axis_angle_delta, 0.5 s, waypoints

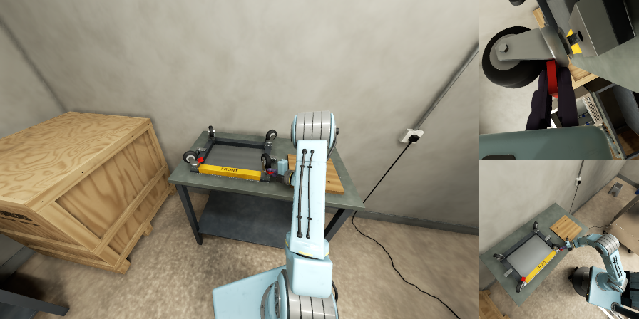R 545 -140 61, 79 54 -28, -32 -2 -95, 8. Camera 23 162 617, 75 -20 -63, -26 -96 0

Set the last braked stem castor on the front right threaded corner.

position: -0.1 0.0 -0.3; rotation: 0.13 -0.98 -0.17 0.9; gripper: 0.0
